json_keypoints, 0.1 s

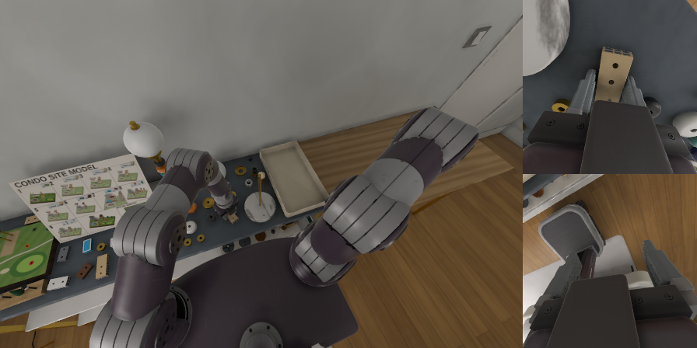R 139 -389 139, 1 -1 -100, -26 -97 0, 94. L 395 -8 14, 1 0 -100, -38 93 0, 42. Base. Camera 8 -26 874, 52 -19 -83, -34 -94 0
{"right": {"points": [138.4, -388.7, 259.1, 153.7, -334.3, 138.9, 124.6, -444.6, 139.4]}, "left": {"points": [394.3, -7.2, 133.5, 383.3, 21.2, 13.4, 406.9, -36.3, 13.7]}, "base": [0.0, 0.0, 0.000]}

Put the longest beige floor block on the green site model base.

{"right": {"points": [138.4, -388.6, 259.1, 153.7, -334.3, 138.8, 124.6, -444.5, 139.4]}, "left": {"points": [394.4, -6.7, 133.7, 391.1, 3.3, 13.7, 399.5, -17.2, 13.8]}, "base": [0.0, 0.1, 0.000]}
